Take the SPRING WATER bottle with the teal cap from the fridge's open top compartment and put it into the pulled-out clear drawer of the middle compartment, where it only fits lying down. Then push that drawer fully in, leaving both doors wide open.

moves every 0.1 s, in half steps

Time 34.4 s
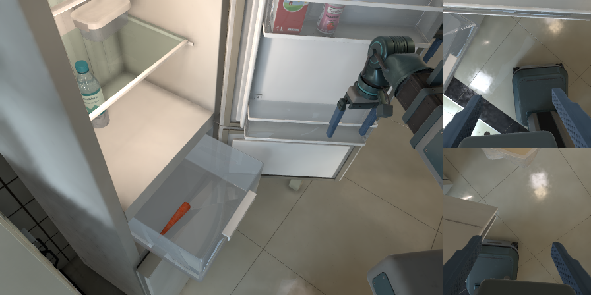C551 R670652469500600499599500513080e672589444 L594652388500600499599500514080e598589362

R501496498 L501498498
L487498502504498501500
L467496511511494505500
L439494521518492510500
L415492531523488513500
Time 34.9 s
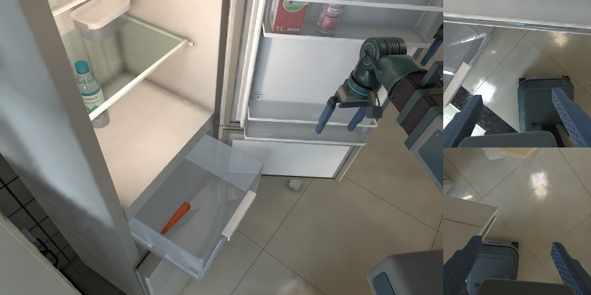C551 R670652469500600499599500513080e672589444 L584651392495600509598503519080e594589361

L400488534526486516500
L394482533528484517500
L391478530530484518500
L389472527530484518500
L390468525530486518500
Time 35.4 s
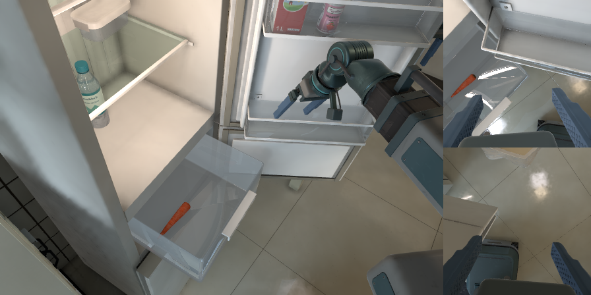C551 R670652469500600499599500513080e672589444 L555647400478592532593510535080e580589357

L391464521530486518500
L390462517528484517500
L392458513528484517500
L393454509528486517500
L392452505528486517500
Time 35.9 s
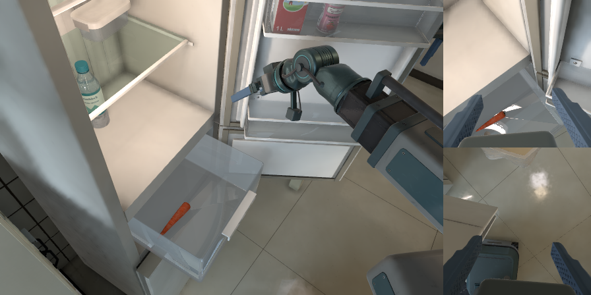C551 R670652469500600499599500513080e672589444 L526637405460577550586512550080e566589352

L395450502528484517500
L396448500526484516500
L395446493526486516500
L397442490526486516500
L400442484526486516500
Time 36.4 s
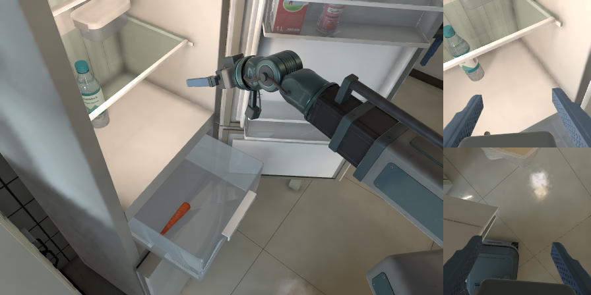C551 R670652469500600499599500513080e672589444 L497624404443556560577510564080e551589347

L401440482526486516500
L401440476526486516500
L402438472526486516500
L409440470525486514500
L416442468525486514500
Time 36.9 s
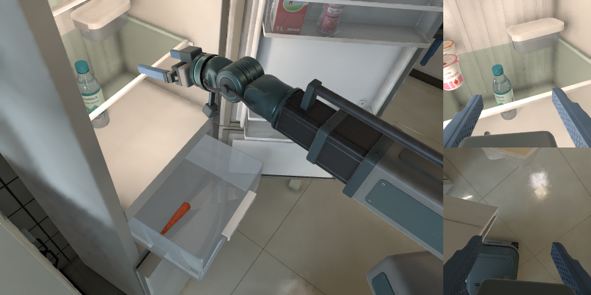C551 R670652469500600499599500513080e672589444 L470610398429533563567503574080e536589342

L430450470519488512500
L449462476514492510500
L471476485509496505500
hold
L499492496
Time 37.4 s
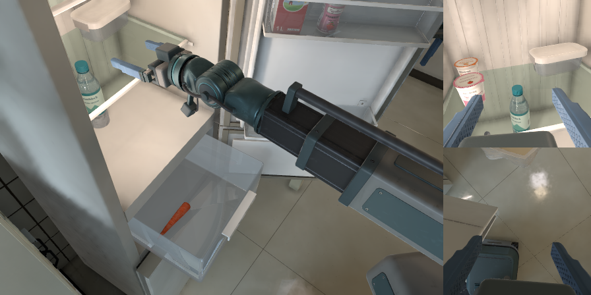C551 R670652469500600499599500513080e672589444 L461604394425523562563499577080e528589339

L503494497
hold
R501500498 L502498499
R501506498e500508500 L501504498e499508502
R501514498e500518500 L501514498e499518502
R503524497e500526500 L503524497e502526501
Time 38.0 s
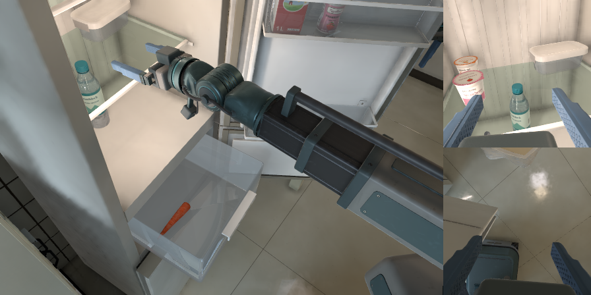C551 R670654469500600499599500513080e672591444 L461606394425523562563500578080e528591339

R503532497e500536500 L503532497e502536501
R502540499e500540500 L502538499e499540502
R501548498e500544500 L501546498e499544502
R501556498e500546500 L501554498e499546504
R501554498e500544500 L501550496e499544502
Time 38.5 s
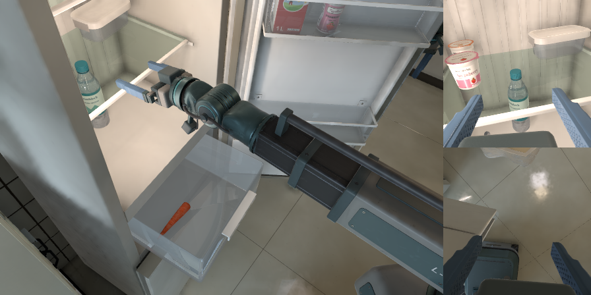C551 R670665469500600499599500513080e672602444 L461617394425524561563500578080e528602340

R502554499e500544500 L503548497e499544502
R502554499e500544500 L503544497e501544502
R503556497e500544500 L502546499e499544502
R501556496e500544500 L501546498e499544502
R501554498e500544500 L501546498e499544502
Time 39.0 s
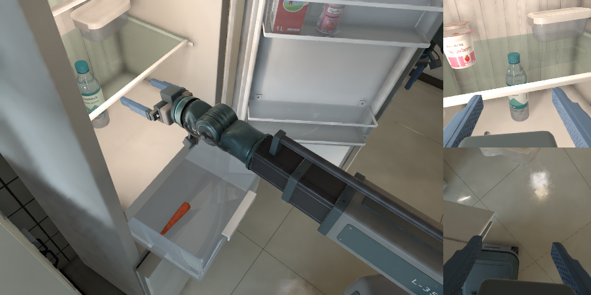C551 R670678468500600499599500513080e672614444 L461631394425524561563500578080e528614340

R501554498e499544502 L501546496e500544500
R501554498e500544500 L503546497e502544501
R501554498e500544500 L503544497e501544502
R502554499e500544500 L501544498e499544502
R502554499e500544500 L501546498e499544502
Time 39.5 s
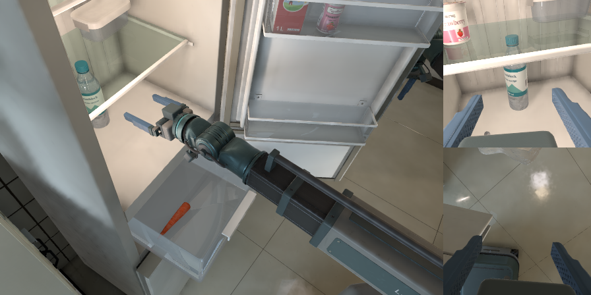C551 R670690469500600499599500513080e672627444 L461642394425524561563500578080e528627339

R502554499e500544500 L501544498e499544502
R501556498e500544500 L502546499e501544502
R501554498e500544500 L502546499e501544502
R501554498e500544500 L501544496e500544500
R501554498e500544500 L501544496e500544500
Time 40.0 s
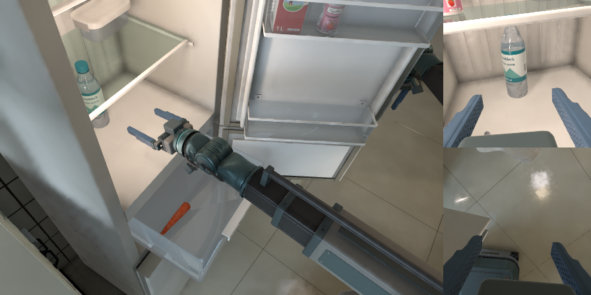C551 R670703469500600499599500513080e672639444 L461656394425524561563500578080e528639339

R502554499e500544500 L501546498e499544502
R502554499e500544500 L502546499e501544502
R502554499e500544500 L502544499e502544501
R501552498e500544500 L503542497e502544501
R501546498e500544500 L501538496e502544501
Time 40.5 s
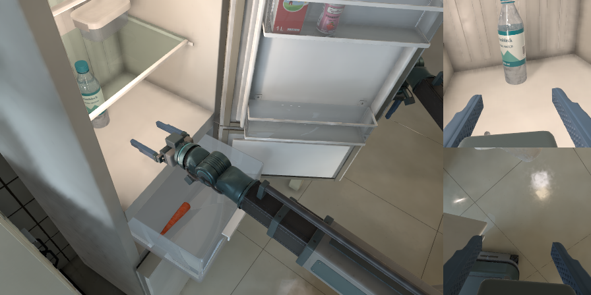C551 R670716469500600499599500513080e672652444 L461668394425524561563500578080e528652339

R501538498e500542500 L501530498e502542501
R501526498e500528500 L501520498501500502500e499528502
R501512498e500516500 L502510499e501516502
hold
hold
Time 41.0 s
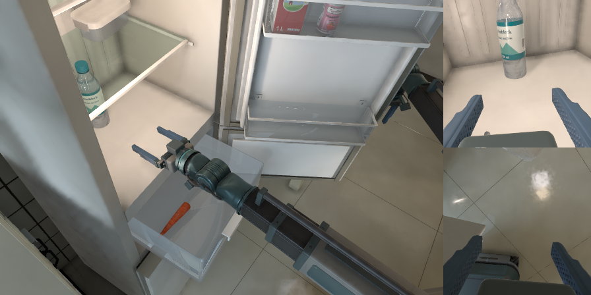C551 R670721469500600499599500513080e672659444 L461673394424522562563500578080e528659339

L498496499
L485498508
L469498520
L450498533
L437496543
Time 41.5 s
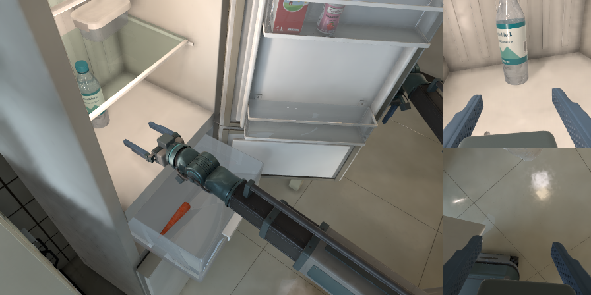C551 R670721469500600499599500513080e672658444 L452673400425523562563500578080e522658344

L429496549
L426496553
L429496549
L437496543
L453496532
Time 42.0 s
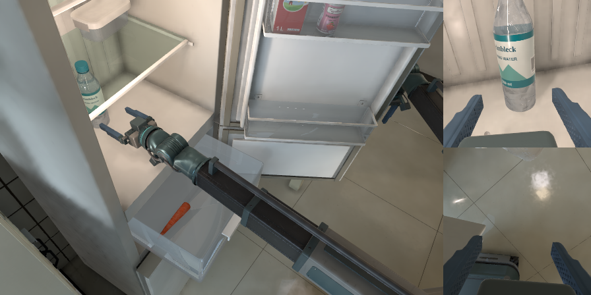C551 R670721469500600499599500513080e672658444 L433673413425523562563500578080e503658358

L468496522
L485496508
hold
hold
L502496499
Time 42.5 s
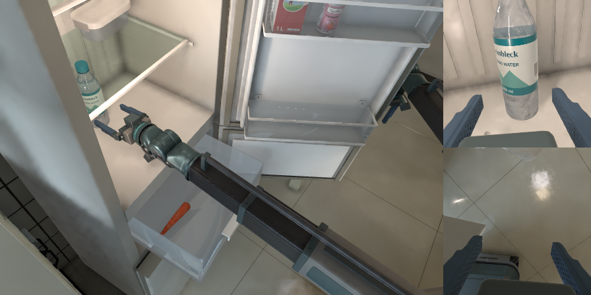C551 R670721469500600499599500513080e672658444 L430673415425523562563500578080e498658361

L499496502
L490496512
L478496523
L462496536
L451496544
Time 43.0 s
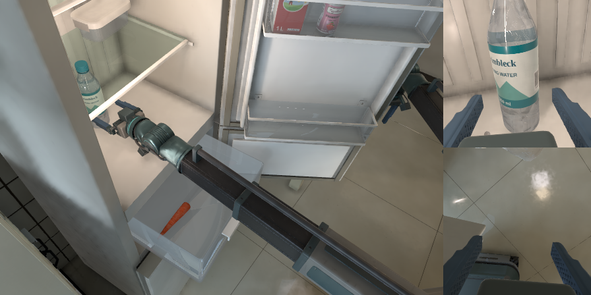C551 R670721469500600499599500513080e672658444 L424673422424523562563500578080e493658366

L452496542
L458494535
L467494527
L473494521
L480496517
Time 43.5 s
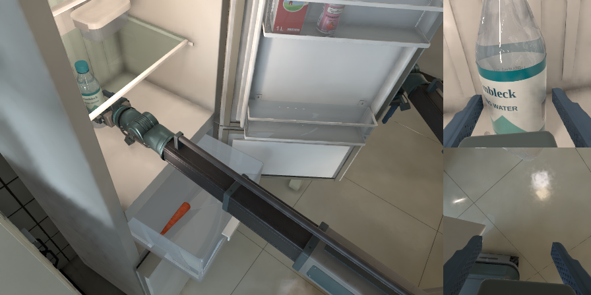C551 R670721469500600499599500513080e672658444 L413673430424523562563500578080e482658375

L484496512
L492494506
hold
hold
L503496497500500500460
L503496497500500500460
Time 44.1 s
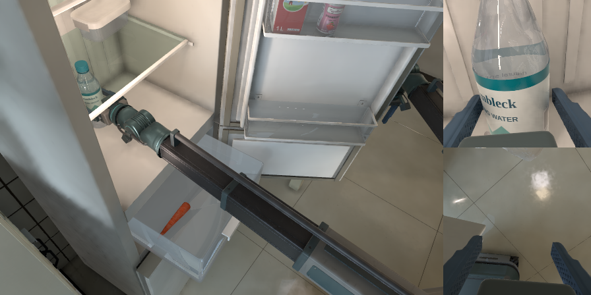C551 R670721469500600499599500513080e672658444 L412673432425523562563500578080e480658377

L502496499500500500460
L501494498
L501494498500500500460
L502494499500500500490
L502494499500500500490
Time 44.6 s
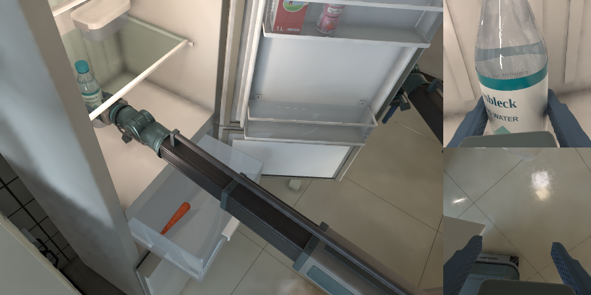C551 R670721469500600499599500513080e672658444 L412673432425523562563500578059e480658377

L501490498501500502490
L501488498501500502490
L501484498503500505500
L502482499
L502486499503500503500
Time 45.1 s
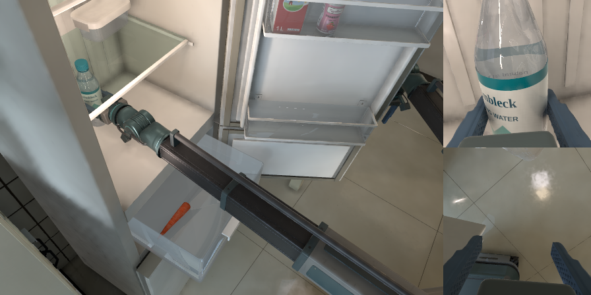C551 R670721469500600499599500513080e672658444 L411672432424520562563500578059e479658377

hold
L503490497
hold
hold
hold
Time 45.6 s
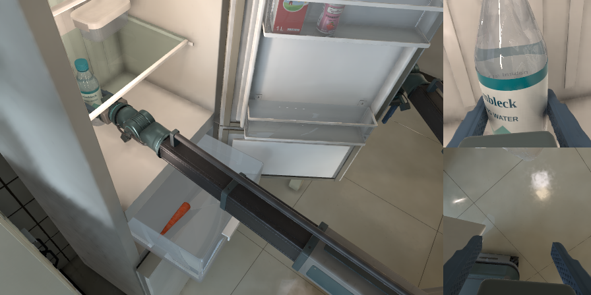C551 R670721469500600499599500513080e672658444 L411671432424519562563500578059e479658377

hold
L521492486
L540492470
L562492454
L576492444
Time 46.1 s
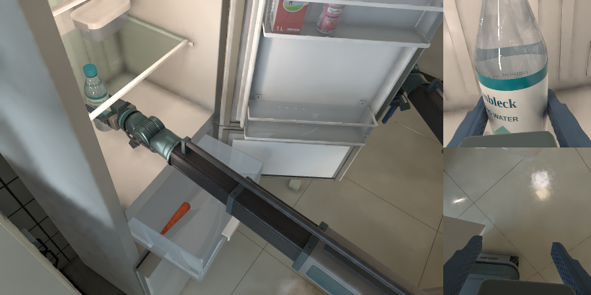C551 R670721469500600499599500513080e672658444 L420671425424519562563500578059e487658372

L586492436
L591492434
L594494432
L591494434
L591494434
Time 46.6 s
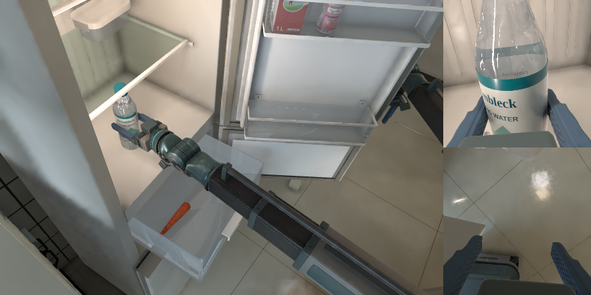C551 R670721469500600499599500513080e672658444 L444671408424519562563500578059e510658354

L593494434
L593494434
L594494437
L596496439
L595496443
